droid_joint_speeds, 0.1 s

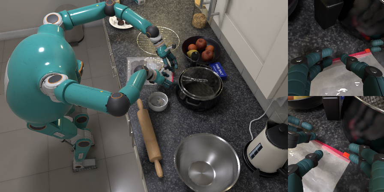R joints 119 73 -101 115 -136 46 -7, 634 -162 938, 74 19 -65, 22 -97 -3, 51, tips 0 -34 146, 12 33 147, -12 34 147. L joints 114 38 -83 70 -84 41 -65, 676 -84 938, 39 -56 -74, -60 -76 26, 15, tips 0 17 146, 12 -16 146, -12 -14 146. Torso joints 408. Camera 266 -1064 2038, 15 60 -79, 97 -24 0

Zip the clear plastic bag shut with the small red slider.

[0.00, -0.02, 0.01, -0.01, 0.00, 0.01, 0.01, 0.60, 0.000, 0.000, 0.000, 0.000, 0.000, 0.000, 0.000, 0.000, 0.000, -0.02, 0.00, 0.01, -0.02, 0.01, 0.00, -0.03, 0.86, 0.000, 0.000, 0.000, 0.000, 0.000, 0.000, 0.000, 0.000, 0.000, 0.000]
